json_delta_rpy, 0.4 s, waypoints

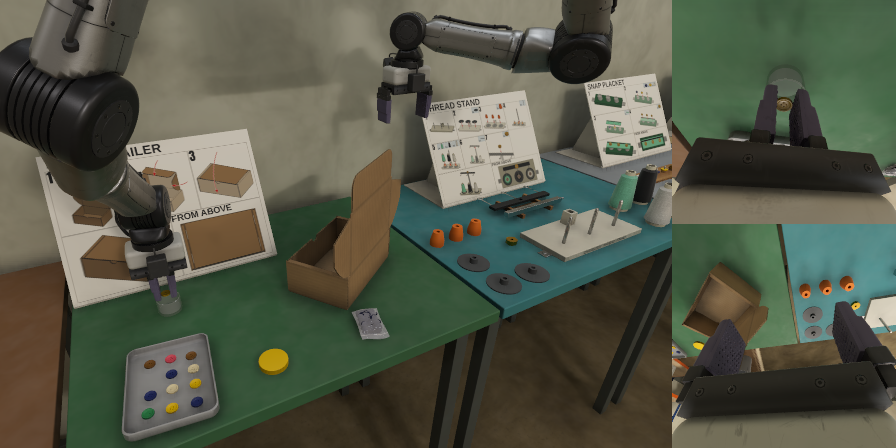R 350 -201 299, 0 0 -100, 0 -100 0, 94. L 280 375 50, 0 0 -100, -6 -100 0, 17. Base. Camera -447 379 541, 78 -40 -48, -45 -89 0

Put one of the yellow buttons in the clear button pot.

{"right": {"position": {"x": -0.1, "y": 0.0, "z": -0.1}}, "left": {"position": {"x": 0.2, "y": -1.0, "z": -5.0}, "rotation": {"roll": 0.0, "pitch": 0.5, "yaw": 0.0}, "grip": 0.29}, "base": {"forward": -0.1, "left": -0.1, "turn_left": 0.0}}
